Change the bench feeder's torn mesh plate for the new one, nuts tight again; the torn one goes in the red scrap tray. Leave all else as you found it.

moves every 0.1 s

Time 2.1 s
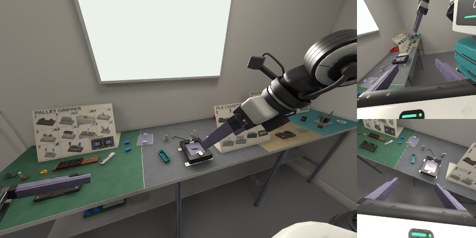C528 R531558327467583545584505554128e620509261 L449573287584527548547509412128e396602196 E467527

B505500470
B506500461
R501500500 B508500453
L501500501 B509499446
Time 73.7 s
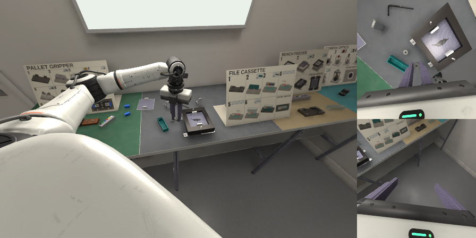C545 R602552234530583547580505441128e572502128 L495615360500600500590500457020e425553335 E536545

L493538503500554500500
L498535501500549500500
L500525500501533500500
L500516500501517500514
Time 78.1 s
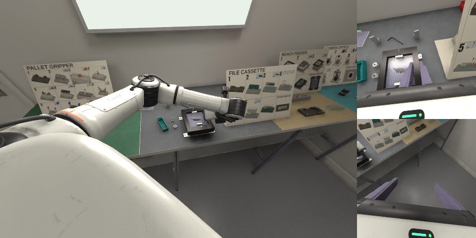C545 R602552234530583547580505440128e572502128 L538616371488575566598500518020e472554334 E536545

L499480501
L497479500500499501500
L486478499
L471480498501498502500
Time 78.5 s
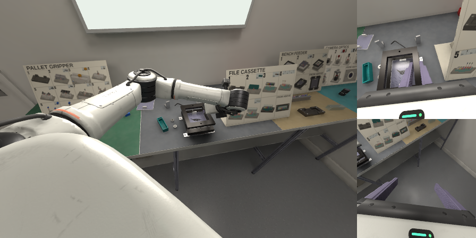C545 R602552234529583547580505440128e572502128 L535608371488575565598499519020e469550335 E536545

L457488498500497502500
L449495498500497501500e457489509
L445499498500496501500e454485507
L443500497500496501500e453490503
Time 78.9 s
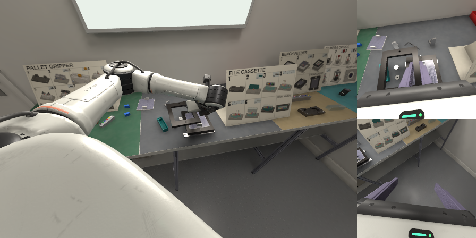C545 R602552234529583547580505441128e572502128 L514605370486574565597499523020e451545339 E536545

L444499497500496501500e452496499
L444500497499496502500e451496496
L444500497499496502500
L444499497500496501500
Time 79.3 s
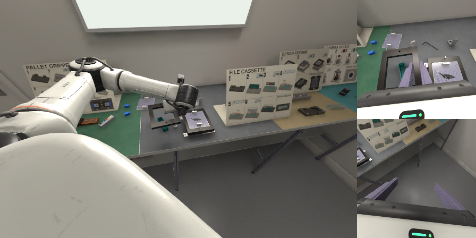C545 R602551234529583547580505441128e572502128 L490604369482575564596499528020e428543337 E536545

L444499497500496501500
L444500497499496502500
L445502497500496502500
L448507497500497501500
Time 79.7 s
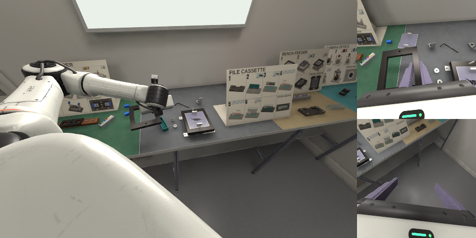C545 R602551234529583547580505441128e572502128 L465605368479575563595499532020e405542328 E536545

L459522498500497501500
L473535498
L487535499499499502500
L496526499e504502504
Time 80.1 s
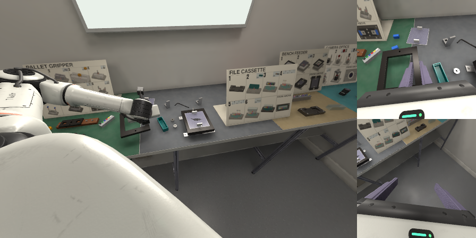C545 R602551234530583547580505441128e572502128 L452618368477575563594499535020e396544321 E536545

L500513499
hold
hold
hold
